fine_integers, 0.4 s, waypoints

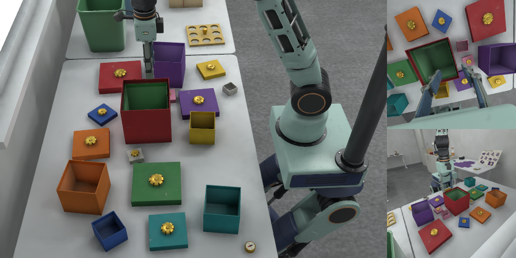R 476 -222 1014, 0 0 -100, -1 -100 0, 62. Base. Camera 390 899 1857, -3 -70 -71, -100 5 0
47644,-22213,101424,31399,-106,-20,6156,0,0,0

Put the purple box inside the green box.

44079,-36519,99203,31361,-1553,-88,6158,8,-11,1
